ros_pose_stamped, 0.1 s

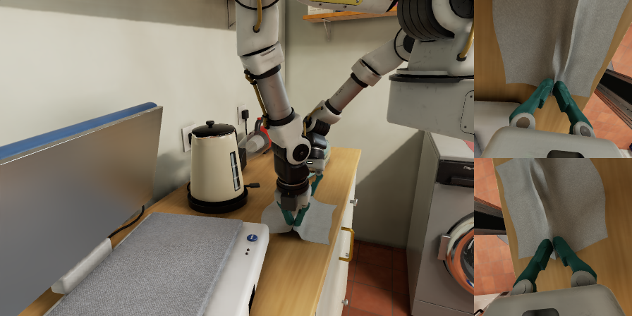R 381 198 38, -38 35 -86, 68 73 0, 1. L 262 308 38, 14 -13 -98, -68 -73 0, 1. Camera -292 627 409, 90 -30 -32, -33 -94 -5
right_pose: {position: {x: 0.3805, y: 0.1978, z: 0.0385}, orientation: {x: -0.352, y: -0.897, z: -0.098, w: 0.249}}
right_gripper: {position: 0.0013}
left_pose: {position: {x: 0.2618, y: 0.3076, z: 0.0382}, orientation: {x: 0.926, y: -0.364, z: 0.091, w: 0.036}}
left_gripper: {position: 0.0007}

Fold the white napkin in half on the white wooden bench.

right_pose: {position: {x: 0.3810, y: 0.1981, z: 0.0374}, orientation: {x: -0.352, y: -0.897, z: -0.098, w: 0.249}}
right_gripper: {position: 0.0163}
left_pose: {position: {x: 0.2622, y: 0.3078, z: 0.0362}, orientation: {x: 0.926, y: -0.364, z: 0.091, w: 0.036}}
left_gripper: {position: 0.0000}
